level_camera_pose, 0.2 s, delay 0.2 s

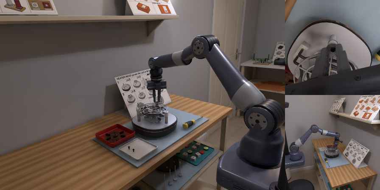R 65 418 1157, 0 100 1, 99 0 16, 16. Base. Camera 571, -2 31 95, 100 5 0
R516604539500600501599500516016 B500500500

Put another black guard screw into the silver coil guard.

R516603539499600501599500516023
